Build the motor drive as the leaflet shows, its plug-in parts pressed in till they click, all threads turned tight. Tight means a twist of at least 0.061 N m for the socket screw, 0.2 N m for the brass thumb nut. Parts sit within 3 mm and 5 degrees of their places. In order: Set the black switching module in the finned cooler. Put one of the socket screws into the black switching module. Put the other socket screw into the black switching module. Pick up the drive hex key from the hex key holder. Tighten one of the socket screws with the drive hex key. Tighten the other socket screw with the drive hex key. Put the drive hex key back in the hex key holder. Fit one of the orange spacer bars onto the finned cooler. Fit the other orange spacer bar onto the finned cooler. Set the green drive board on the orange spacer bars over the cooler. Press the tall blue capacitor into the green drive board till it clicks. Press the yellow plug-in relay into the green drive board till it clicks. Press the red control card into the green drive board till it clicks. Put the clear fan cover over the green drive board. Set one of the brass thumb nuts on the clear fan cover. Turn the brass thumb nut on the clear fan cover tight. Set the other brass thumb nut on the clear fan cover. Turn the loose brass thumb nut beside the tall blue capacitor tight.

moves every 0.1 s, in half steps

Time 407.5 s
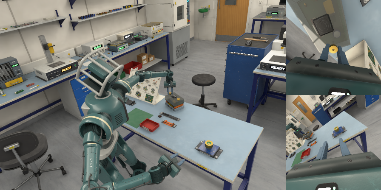C530 R524719447564531570562533429036e417697388 L538749675500600500402500522026e472680642

L500500500500618500500
L500500500500616500500
L500500500500616502500
L500500500500616502500
L500500500498616502500e503494496
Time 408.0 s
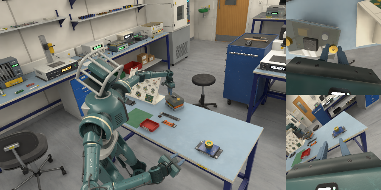C530 R524719447564531570562533429036e417697388 L538749675500600500469500595026e472680642

L500500500500616500500
L500500500500618500500
L500500500498618500500
L500500500500616502500
L500500500500616502500
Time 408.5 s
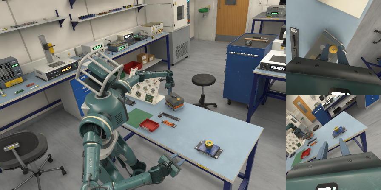C530 R524719447564531570562533429036e417697388 L538749675500600500567500574026e472680642

L500500500498616502500
L500500498498618502500
L500500498498618500500
L500500498500616500500
L500500500500614502500
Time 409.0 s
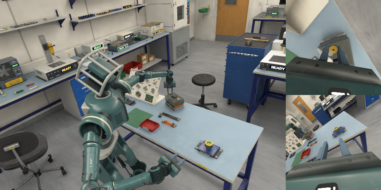C530 R524719448564531570562533429036e417697388 L538750675500600500599500490026e472680642

L500500500500606502500
L500500500500592500500e502494500
L500500500500572500500
L500500500500554500500
L500500498500530500500
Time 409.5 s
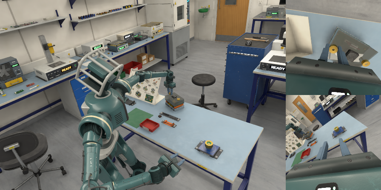C530 R524719447564531570562533429036e417697388 L538750675501600500566500425026e472680642

L500500500500510500512
hold
hold
hold
L500500500500498500500
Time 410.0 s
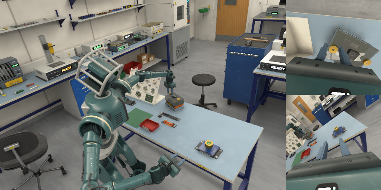C530 R524719447564531570562533429036e417697388 L538750675501600500563500422038e472680642

L500500500500482500500
L500500500500462500500
L500500500500440500500
L500500500500424500500
L500500500500406500500
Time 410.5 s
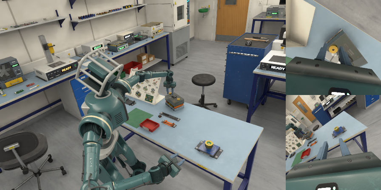C530 R524719447564531570562533429036e417697388 L538750675500600500591500459038e472680642

L500500500500394500500
L500500500500388500500
L500500500502386500500
L500500500502386500500
L500500500500386500500e502494500
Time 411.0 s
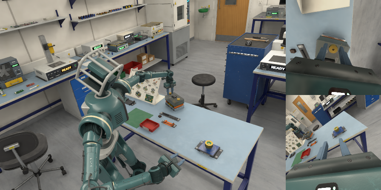C530 R524719447564531570562533429036e417697388 L538750675500600500588500547038e472680641

L500500500500386500500
L500498500500386500500
L498500500500386500500
L498500500502386500500
L500500500502386500500
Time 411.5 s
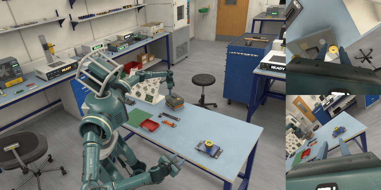C530 R524719447564531570562533429036e417697388 L538749675500600500496500600038e472680642

L500500500500386500500
L500500500500386498500
L500500500500386498500
L500500500502386500500
L500500500500386500500e504494499
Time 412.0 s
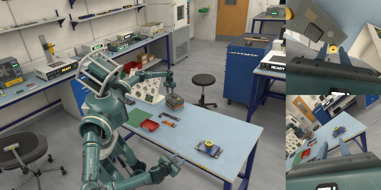C530 R524719447564531570562533429036e417697388 L538749675500600500413500549038e472680642

L500500498500386500500
L500500500500386500500
L500502500502388500500
L500500500502388500500
L500500500502386498500
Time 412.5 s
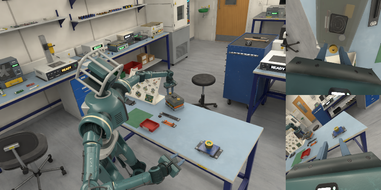C530 R524719447564531570562533429036e417697388 L538750675500600500408500461038e473680641

L500500500500388498500
L500500500500398500500
L500500500500410500500
L500500500500428500500
L500500502500448500500
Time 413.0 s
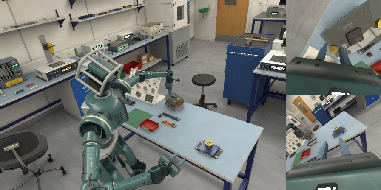C530 R524719447564531570562533429036e417697388 L538749675500600500473500404038e472680641

L500500500500472500500
L500500500500490500483
hold
L500500500
hold
hold
L500500500500500500493
L500500500500500500504
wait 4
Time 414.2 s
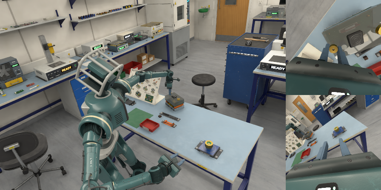C530 R524719447564531570562533429036e417697388 L538750675500600500481500402026e473680641

L500500500500518500500
L500500500500540500500
L500500500500562500500
L500500498500578500500
L500500498500594500500
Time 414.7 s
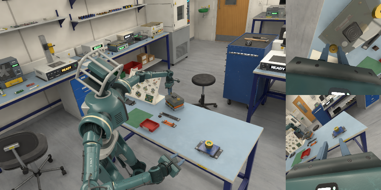C530 R524719447564531570562533429036e417697388 L538750675500600500451500413026e472680641

L500500498500606500500
L500500498498612500500
L500500498498614500500
L500500498500614500500
L500500498500614502500
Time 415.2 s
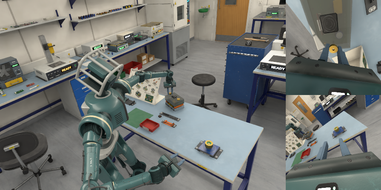C530 R524719448564531570562533429036e417697388 L538750675501600500400501500026e472681642

L500500498498614502500
L500500498498614502500
L500500498500614502500e502494498
L500500500500614500500
L500500500500614502500
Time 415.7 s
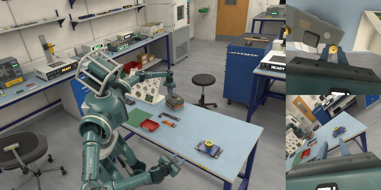C530 R524719448564531570562533429036e417697388 L538750675500600500439500580026e472680641

L500500500500614502500
L500500500500614500500
L500500500498614500500
L500500500498614500500
L500500500500614502500
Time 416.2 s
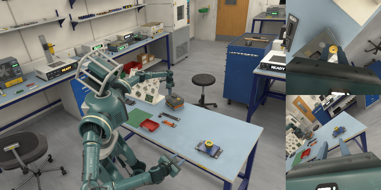C530 R524719447564531570562533429036e417697388 L538750675500600500536500593026e472681641

L500500500500614502500
L500500500498614500500
L500500500498614500500
L500500500498614502500e502494498
L500500500500614502500
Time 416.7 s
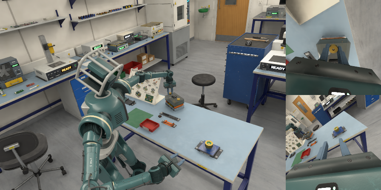C530 R524719447564531570562533429036e417697388 L538750675501600500598499518026e472681641

L500500500500612500500
L500500500500602500500
L500500500500590502500
L500500500500572502500
L500500500500552500500
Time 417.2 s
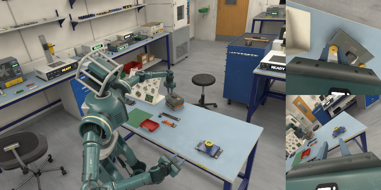C530 R524719447564531570562533429036e417697388 L538750675500600500572500430026e472681642

L500500500500528500500
L500500500500510500512
hold
hold
hold
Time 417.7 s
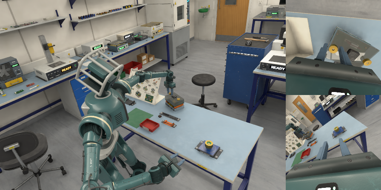C530 R524719447564531570562533429036e417697388 L538750675500600500562500422038e472681642

L500500500500496500500
L500500500500482500500
L500500500500464500500
L500500500500442500500
L500500500500422500500
